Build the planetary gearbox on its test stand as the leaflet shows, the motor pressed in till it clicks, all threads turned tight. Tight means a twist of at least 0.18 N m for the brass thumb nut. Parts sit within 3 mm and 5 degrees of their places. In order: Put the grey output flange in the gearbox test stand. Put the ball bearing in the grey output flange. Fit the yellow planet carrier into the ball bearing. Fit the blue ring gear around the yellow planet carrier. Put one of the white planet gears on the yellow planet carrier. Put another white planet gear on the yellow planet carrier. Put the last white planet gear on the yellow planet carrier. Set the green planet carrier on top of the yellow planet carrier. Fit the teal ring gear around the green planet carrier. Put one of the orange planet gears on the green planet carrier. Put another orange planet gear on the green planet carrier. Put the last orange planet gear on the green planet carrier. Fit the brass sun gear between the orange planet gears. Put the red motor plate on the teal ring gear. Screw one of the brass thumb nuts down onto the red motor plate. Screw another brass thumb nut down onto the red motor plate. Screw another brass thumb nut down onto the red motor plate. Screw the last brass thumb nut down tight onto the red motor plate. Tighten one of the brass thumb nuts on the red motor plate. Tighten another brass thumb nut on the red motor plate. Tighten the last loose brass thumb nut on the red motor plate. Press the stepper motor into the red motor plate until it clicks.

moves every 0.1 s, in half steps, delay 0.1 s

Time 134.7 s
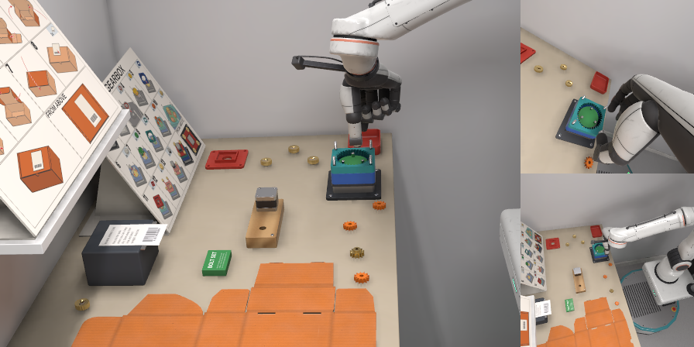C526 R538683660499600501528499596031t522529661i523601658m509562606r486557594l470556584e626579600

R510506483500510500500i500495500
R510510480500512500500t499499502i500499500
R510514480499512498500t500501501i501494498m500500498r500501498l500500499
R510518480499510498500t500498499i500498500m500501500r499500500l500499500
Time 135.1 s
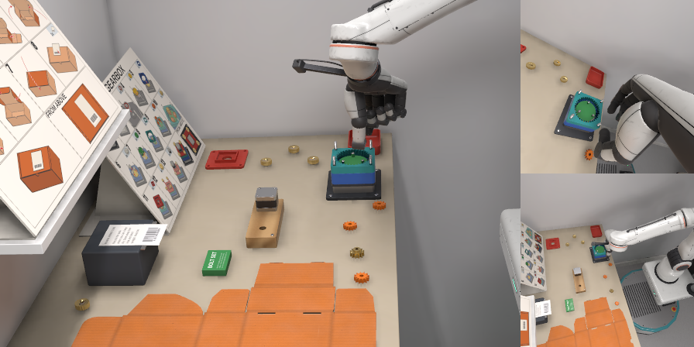C526 R540684655499600501536499593022t523535656i524595657m509562606r486557594l470556584e626579600

R510520480499510498500t501502497
R511522482500510500500t501503498m500500501r500500501l500500501
R511526482500510500500t501507498i501496498m500500499r500501500l501500500
R510528480499510498500t502512497i502489496m500500496r500501496l501501497
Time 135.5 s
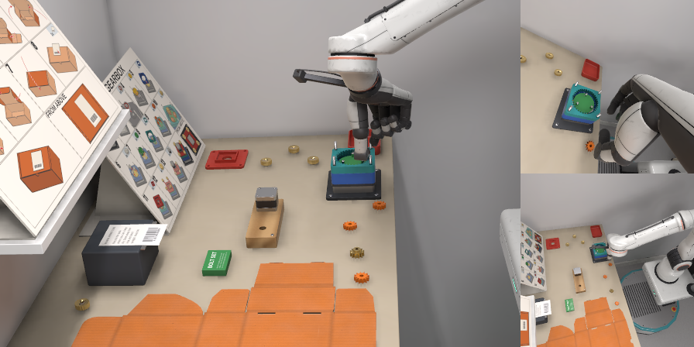C526 R542689651500600501544499590021t523535654i524594657m509562605r486557594l469555585e624580600

R508528481499512498500t500501500i500499500m500500501r500501500l501500500
R511528482500512500500t500499502i499504502m500500502r500500501l500500501
R511526482500510500500
R510526480500510500500t500499501
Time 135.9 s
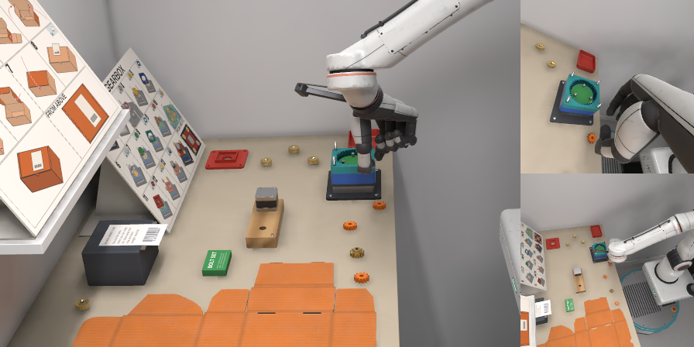C526 R545695647501600502552498586014t524541654i525590656m509562605r486557593l470556584e620580601

R510524483500510500500
R508522484499510498500
R508518487499508498500
R506516491500506500500
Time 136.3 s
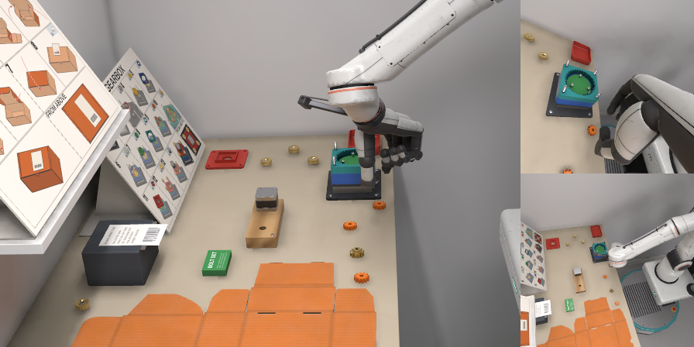C526 R547700643501600502558498581016t524540655i524593657m509562605r486557594l470556585e616580601

R505512494
R503508498
R502504499
hold
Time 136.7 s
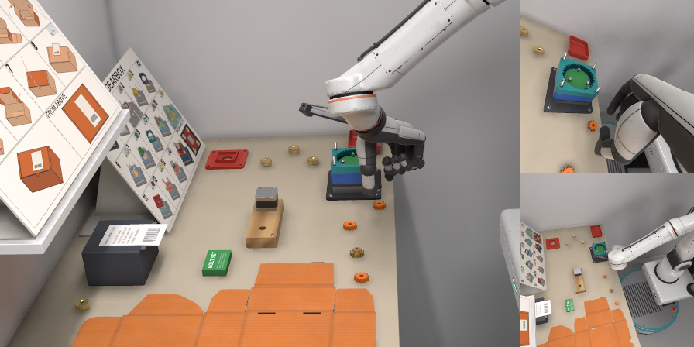C526 R547703641501600502560497580016t524540655i524593657m509562605r486557594l470556585e615581601

hold
hold
R498508504
R495518506
R493528508
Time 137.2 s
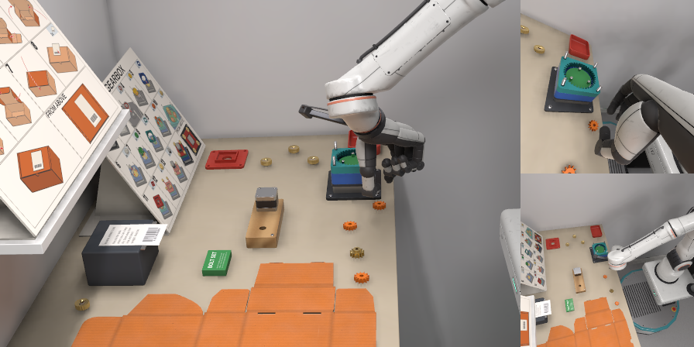C526 R547705642502600502560497580016t524540655i524593657m509562605r486557594l470556585e614581601

R494534505498500501500
R497534502
R500528503
R500520503
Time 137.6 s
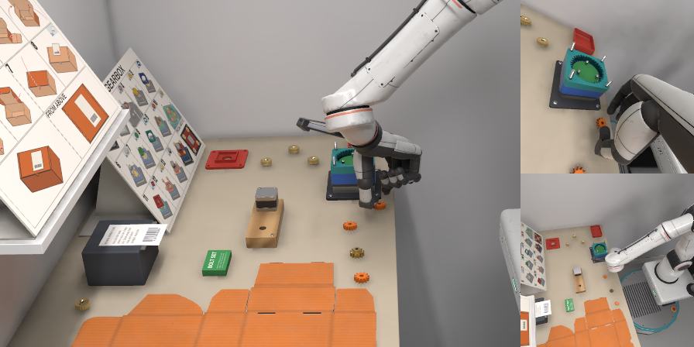C526 R546712643502600501560498580016t524540655i524593657m509562605r486557594l470556585e608582602

R500512500500500500500
R502506499
hold
hold
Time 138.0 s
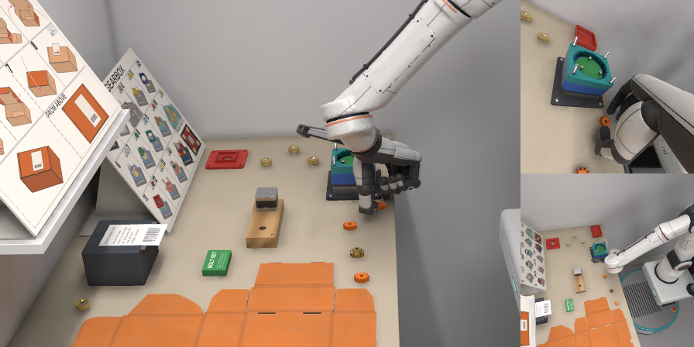C526 R546715643502600501560498580016t524540655i524593657m509562605r486557594l470556585e605583602

Rt500504500i500497500
Rt500506500i500495500
hold
Ri500495500
Ri501495500
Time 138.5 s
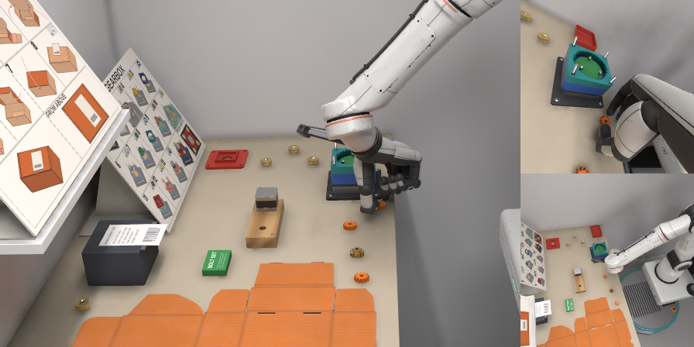C526 R546715643502600501560498580009t524545655i525589657m509562605r486557594l470556585e606583602

Rt500502500i501495500
Rt500498499i500499499
Rt500501498i500497498m500500498r500500498l501500498
Rt501502498m500499495r500500496l501500496
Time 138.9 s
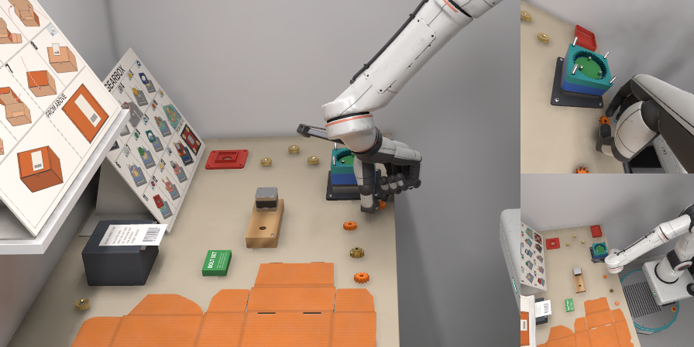C526 R546715643502600501560498580007t524545655i525586657m509562605r486557594l470556585e606583602

Rt501504499i501496499r500500496
Rm500500495r500500496l501501496
Rm500500495r500500496l501501496
Rr500500496
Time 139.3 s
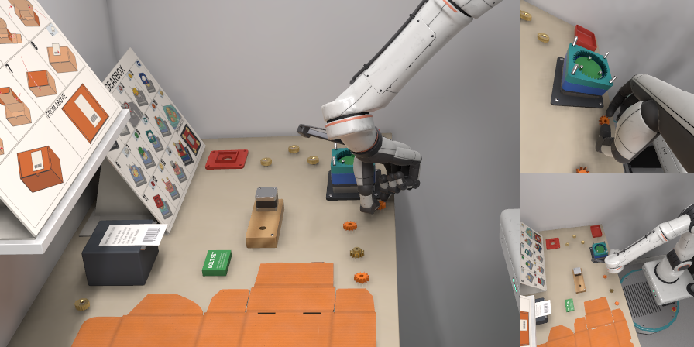C526 R546715643502600501560498580007t525545654i525586657m509561600r486557589l470556581e606583602

R501498502m500500496r500501496l500501497
R501488502m500500496r500501496l500501497
R500474500
R500454500m500501497r499502498l500501498
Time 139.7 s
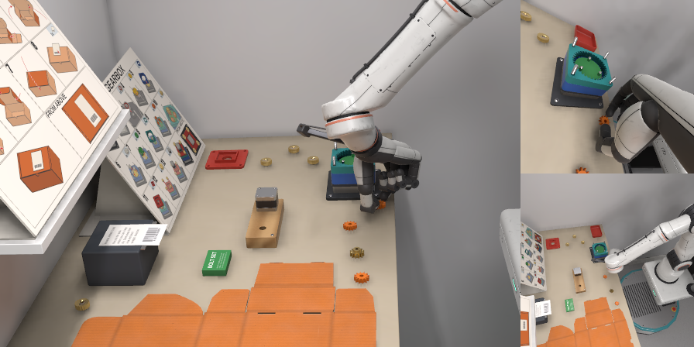C526 R546714643502600501560498580007t525545655i526586657m509561594r486558584l470558576e606583602

R501440502
R499428508
R495424516
R491426534m500501500r500501499
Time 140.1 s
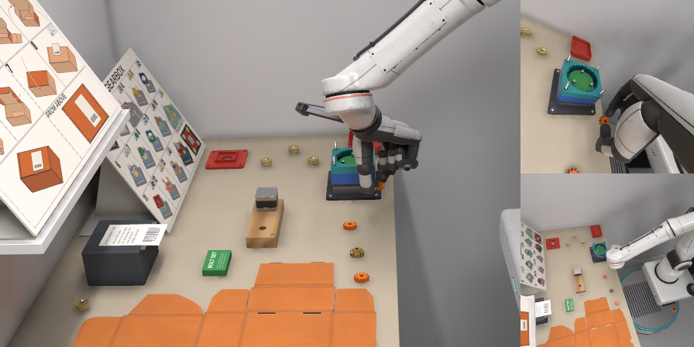C526 R545702643501600501560498580008t525545655i526586657m509562592r486559582l469559574e614581601

R484434552
R479448571
R474466585502502499500
R475494587
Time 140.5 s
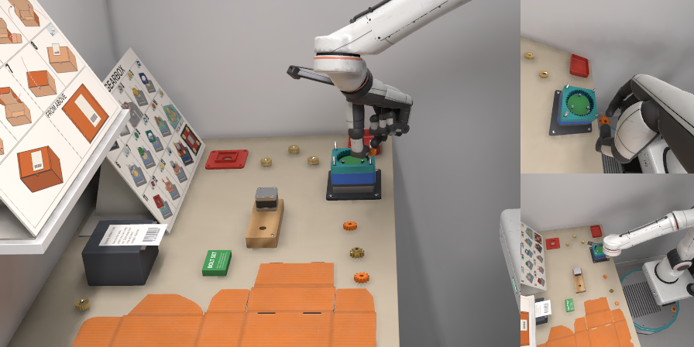C526 R542687654501600501560499580008t525545655i526586657m509563591r486560582l469559574e617580602

R478516580
R481536564
R486546548
R492544526
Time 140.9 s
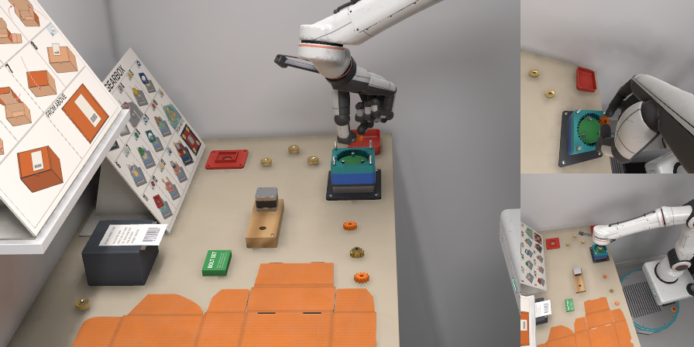C526 R537690671502600500561498579008t525545655i526586657m509563592r486560582l469559574e608583608

R497532512
R500516503
R501506502
R502500499501500502500
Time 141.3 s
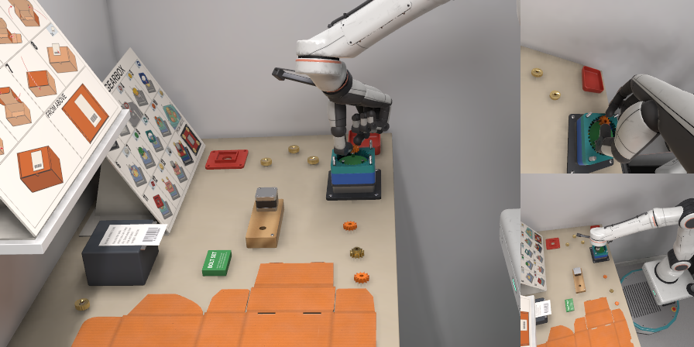C526 R535697674502600501561498579008t525545655i526586657m509563592r486560582l469559574e603585610

hold
hold
hold
R501502502500502500500
R501504502
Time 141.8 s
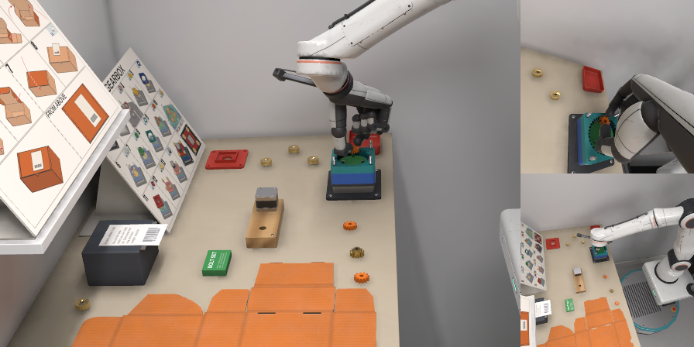C526 R535697674501600502561498579008t525545655i526586657m509563592r486560582l469559574e603584610

R502506499
R502504499
R502504499
hold
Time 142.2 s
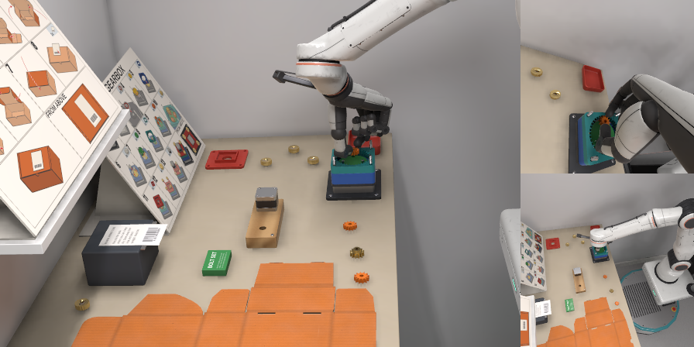C526 R535698674502600502562498579008t525545655i526586657m509563592r486560582l469559574e602585610

hold
hold
Rt500502499i500498499
Rt500499500i500499500
Ri500501500
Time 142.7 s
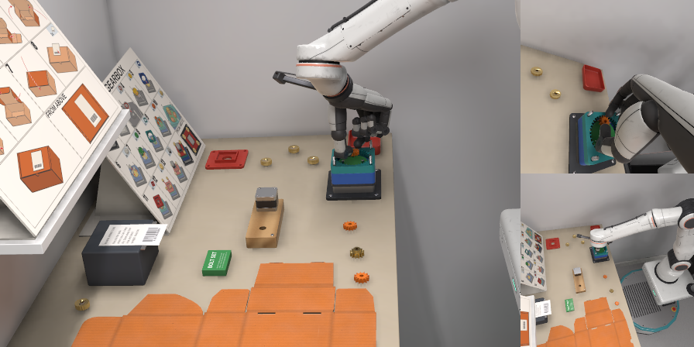C526 R535699674502600502562498579008t525545655i525586657m509563592r486560582l469559574e602585610

Rt500498500i500502500
Rt500497500i499505500m500500501r500499501l500500501
Ri499505500m500499507r500497504l501497504
Rt500499500m500498510r500496505l501497505
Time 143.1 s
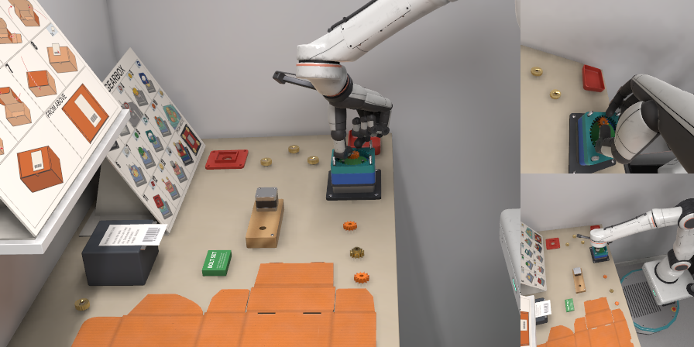C526 R535699674501600502562498579011t524543655i525588657m509563592r486560582l469559574e602585610

Rm500499510r500499508l500499503
Rm500500506r500500506l500500502
Ri500500499m500500503r500501505l500500502
Rm500500502r500500503l501500502
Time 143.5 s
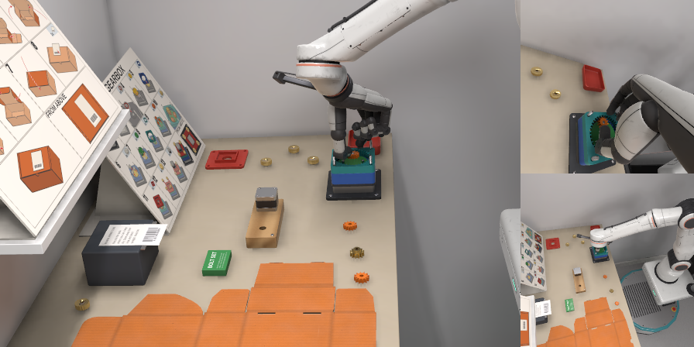C526 R535699674501600502562498579013t524542655i524591657m509562603r486557590l469556579e602585610

Rl501500502
Rr500500502l501500502
Rl500500503
hold
R500494500l500500502
R502484499
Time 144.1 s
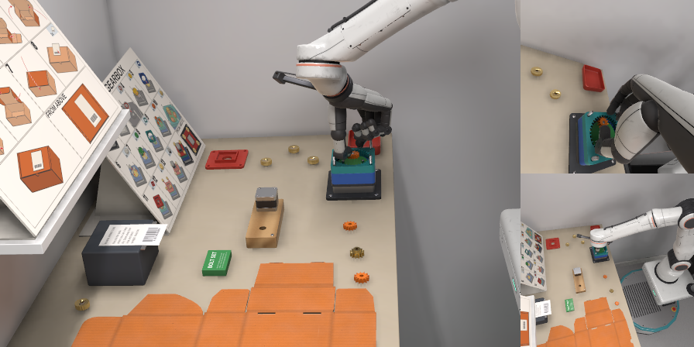C526 R535699674501600502562498579013t524542655i525591656m509561605r486557594l469556583e602585610

R501474492t500498500i500502500
R500468477500498500500
R497474452500494500500m500500501
R494486426500492500500
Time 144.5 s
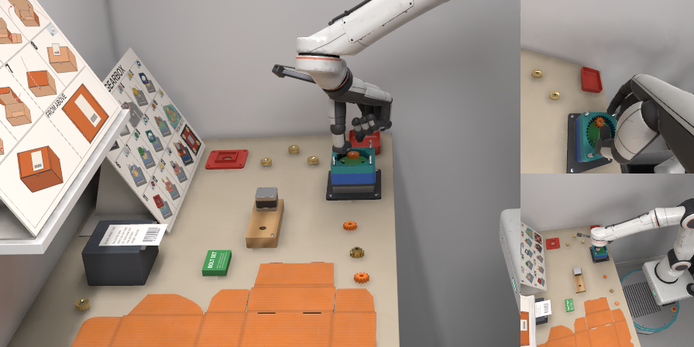C526 R535694672501600502561498579015t524541655i525593656m509562605r486557594l470556584e605584609

R491500399500490500500
R490506377499488498500
R489516366499486498500
R489526373497488500500
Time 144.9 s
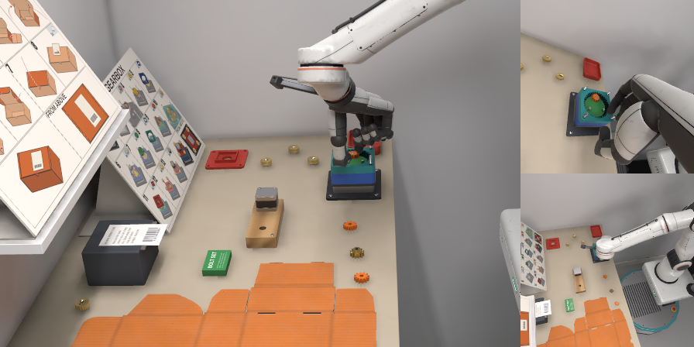C526 R533693651501600503555497584016t524540655i525594656m509561606r486557594l470556584e609582603

R492536390496490501500
R493538415496492501500
R496534445496494501500
R498526471496496501500
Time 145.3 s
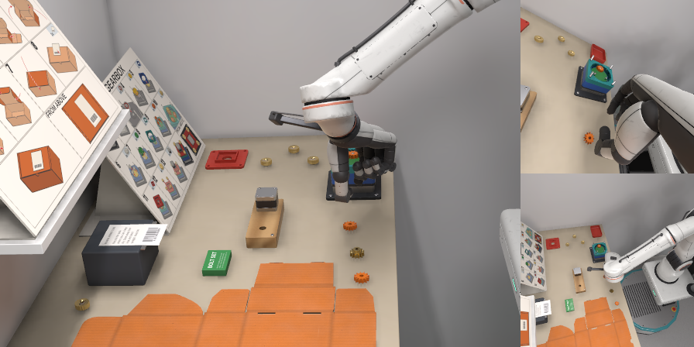C526 R531700627501600504548496588016t524540655i525594656m509561606r486557594l470556584e607583598

R500516490
hold
hold
hold
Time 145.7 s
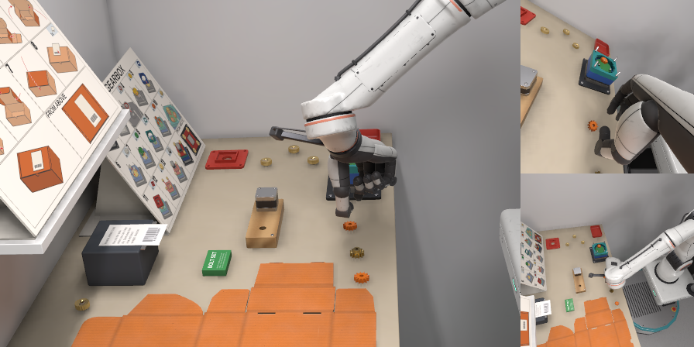C526 R531704623501600502546497589016t524540655i525594656m509561606r486557594l470556584e605583597

R497508502
R492518503
R494528505
R495534504
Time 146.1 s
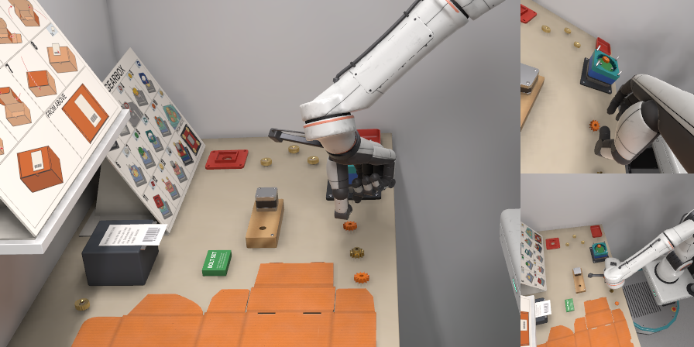C526 R530706623501600502546498589016t524540655i525594656m509561606r486557594l470556584e604584597

R497534502
R498528501
R500520503
R501512502
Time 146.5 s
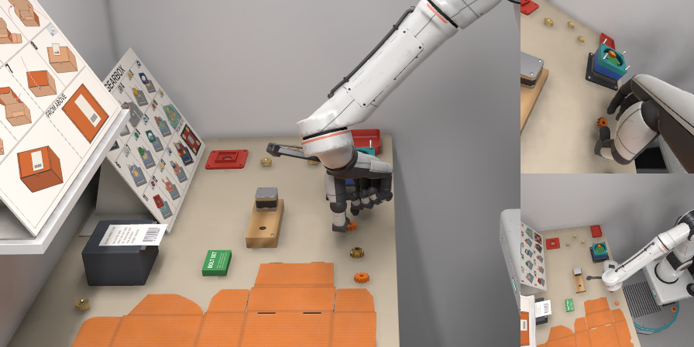C526 R529713624501600502547498588016t524540655i525594656m509561606r486557594l470556584e598585597

R503506500
hold
hold
Rt500504500i500497500
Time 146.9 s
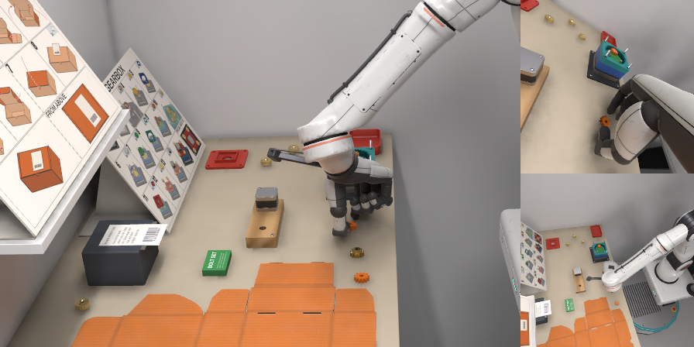C526 R529715624501600502546498589016t524540655i525594656m509561606r486557594l470556584e597586597

R501498502499500498500t500506500i500495500
hold
Ri500495500
Ri501495500
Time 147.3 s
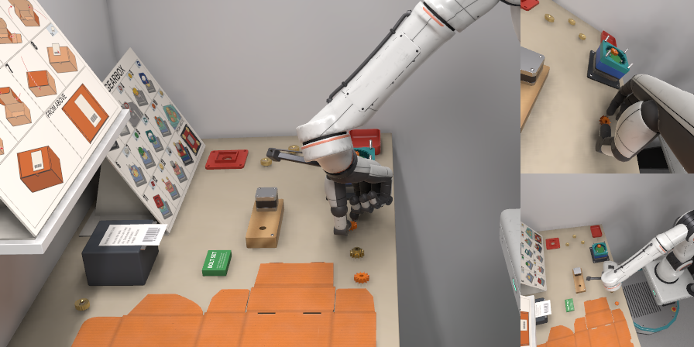C526 R529715624502600501546498589009t524545655i525589657m509561606r486557594l470556584e597586597

Rt500501500i501495500
Rt500498500i500499500
Rt500501498i500498498m500500498r500500498l501500499
Rt500503498i500498498m500499495r500500496l501501496
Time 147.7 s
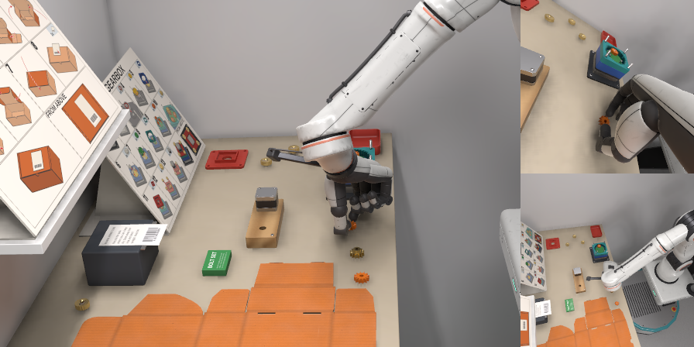C526 R529715624502600501546498589008t524545655i525586657m509561606r486557594l470556584e597586597

Rt501504499i501496499r500500496
Rm500500495r500500496l501501496
Rm500500495r500500496l500501497
Ri500496498r500500496l500501497
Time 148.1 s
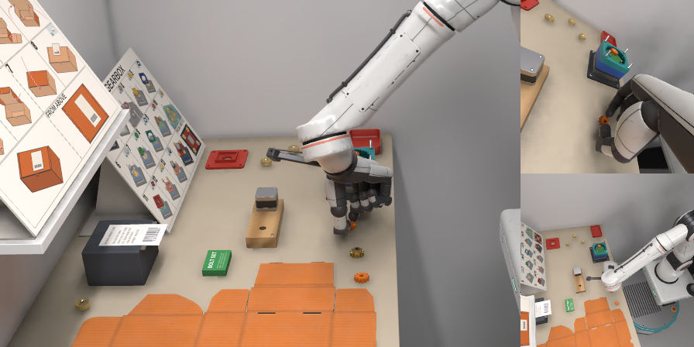C526 R529715624502600501546498589007t525545655i526586657m509561599r486557589l470557580e597586597

R500498500m500500496r500501496l500501497
R501488502m500501496r500501496l500501497
R504474505
R507454520501496502500m500501497r499501497l500500498
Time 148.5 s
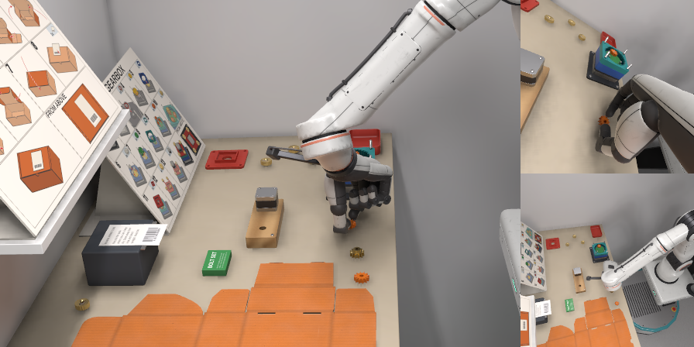C526 R529713624502600501546498589007t525545655i525585657m509562594r486558584l470558576e598586597

R512440539500490500500
R520430565500486500500m500501499r499502498
R526428591500482500500
R531432610500478500500
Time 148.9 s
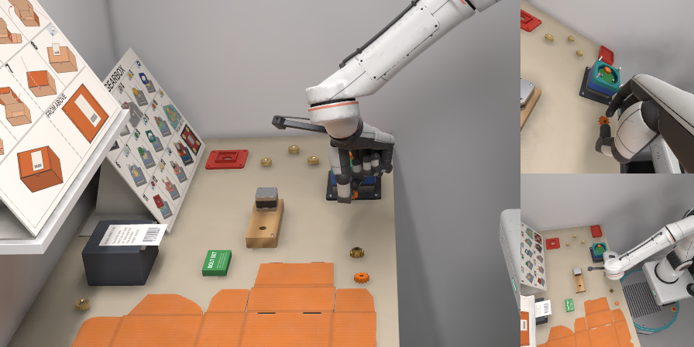C526 R532700635501600501539499592008t525545655i525585657m509563592r485559582l469558574e609582599

R534446617502474499500
R531466607504476499500
R527488585504482499500
R518512560503488500500
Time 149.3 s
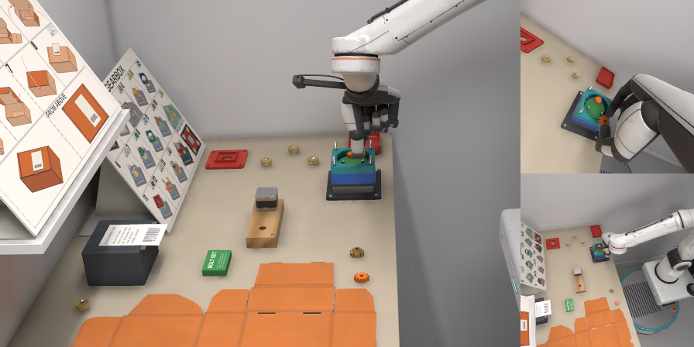C526 R538690658501600500522500598008t525545655i525585657m509563592r485560581l469558574e624580601

R511528537504494502500
R505532516506498501500
R502526503
R502516499
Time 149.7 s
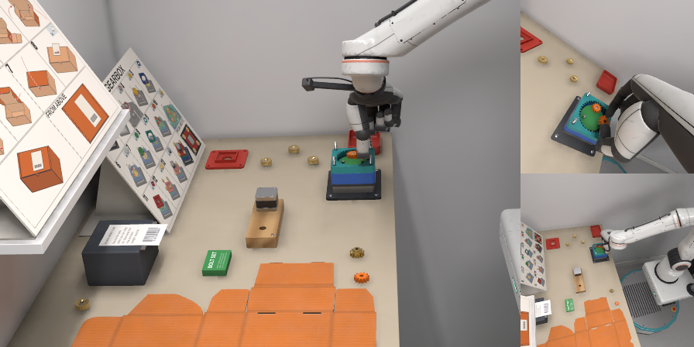C526 R540695666501600501517499599008t525545655i525585657m509563592r485560581l469558574e624580601

hold
R500500500500500500500
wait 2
R500500500500500503500
R500502500499498506500
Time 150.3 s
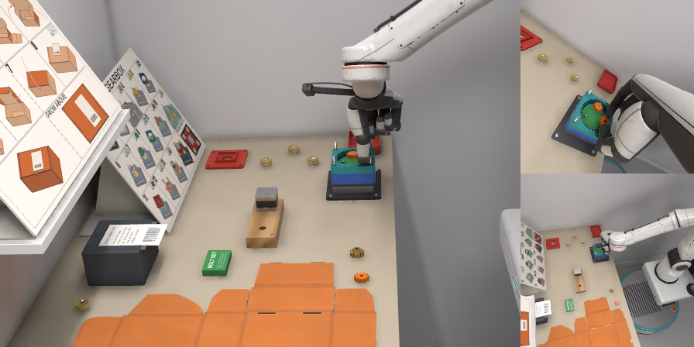C526 R540697666501600502517498599008t525545655i525585657m509563592r485560581l469558574e623580602

R502504499
R502506499
R500508500
R500506500
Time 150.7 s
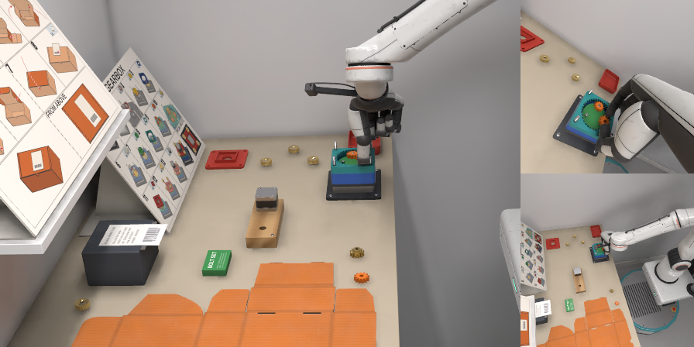C526 R540698665499600501516499599008t525545655i525585657m509563592r485560581l469558574e623580601

R503504500
Rt500505498r500501500
R500498500
hold
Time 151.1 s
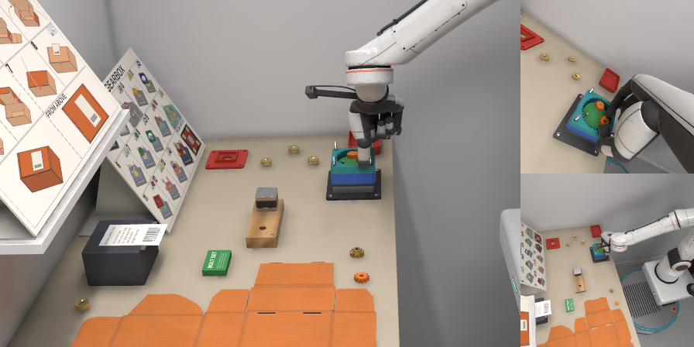C526 R540699666499600502516499599008t525545655i525585657m509563592r485560581l469558574e623580602

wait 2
Rt500502499i500498499
Rt501500500i500499500
Rt500499500i500501500
Rt500498500i500502500
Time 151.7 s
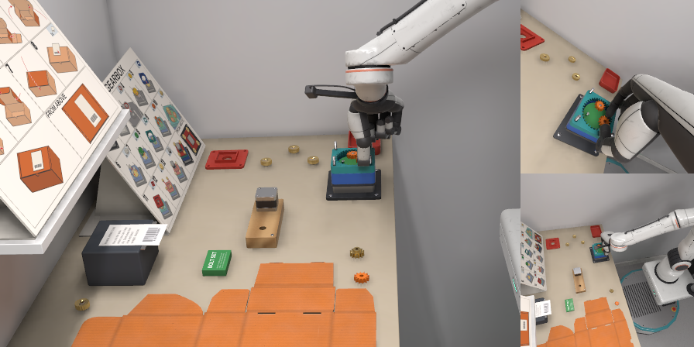C526 R540699666499600501516499599008t525545655i525585657m509563592r486560582l469558574e623580602

Rt500497500i500504500m500500501r500500501l500500501
Rt500497500i499505500m500499507r500500504l500500504
Rm500500508r500500505l500500505
Ri499503500m500499507r500501504
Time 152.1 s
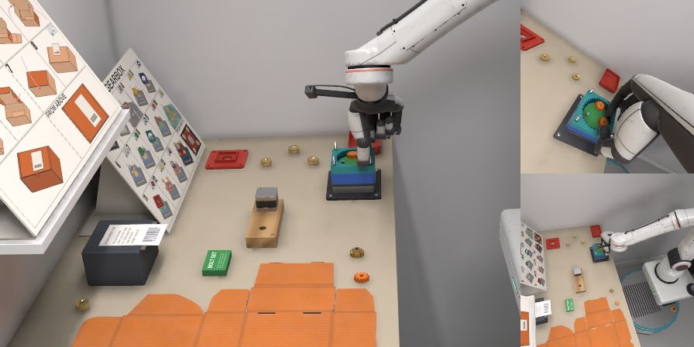C526 R540699665499600502516499599012t524542655i525589656m509562596r486560584l469558577e623580602

R503500500i500503500r500500503
Rr500499502l501499501
Rt500501500i499503501
Rr500499501l501499501
Rr500499501l501499501
Rr500499501
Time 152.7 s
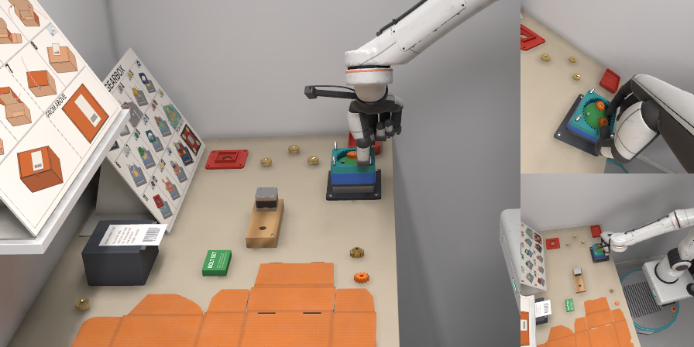C526 R540699665499600502516499599013t524542655i524591657m509561601r486559589l470557581e623580602

Rr500499501
R503494500i499502500
R503480500
R504466495
R502458486m500500502r500499501l500499501
R497462467t500498500i500501500m499500503r500499502l500500502
